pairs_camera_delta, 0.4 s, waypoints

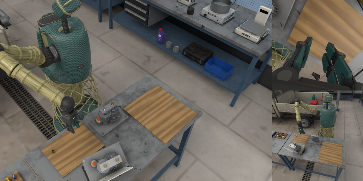R -397 233 1560, -4 68 73, -48 63 -61, 36. Base. Camera 1455, 5 -69 -72

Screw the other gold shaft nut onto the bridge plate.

position x=-88 y=+83 z=-12 rotation rx=+0.6 ry=-17.9 rz=-18.5 | base forward=+0 left=+0 turn_left=+0.0
